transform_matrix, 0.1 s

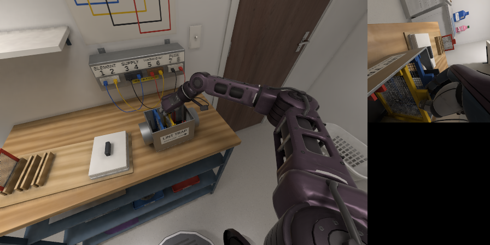R 568 -123 154, 50 8 -86, -15 99 0, 2, tips 14 34 104, 18 49 105, 4 48 104, -8 34 56, -17 33 50. Base. Camera 126 -30 571, 64 -23 -73, -34 -94 0
matrix: -0.851 -0.153 0.502 0.568 -0.133 0.988 0.075 -0.123 -0.507 -0.003 -0.862 0.154; gripper: 0.002; thumb: 0.014 0.034 0.104; index: 0.018 0.049 0.105; middle: 0.004 0.048 0.104; ring: -0.008 0.034 0.056; little: -0.017 0.033 0.050
base: 0.000 0.000 0.000

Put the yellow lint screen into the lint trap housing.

matrix: -0.851 -0.153 0.502 0.568 -0.133 0.988 0.075 -0.122 -0.508 -0.003 -0.862 0.150; gripper: 0.000; thumb: 0.014 0.050 0.097; index: 0.018 0.042 0.102; middle: 0.004 0.041 0.101; ring: -0.008 0.034 0.055; little: -0.018 0.033 0.050
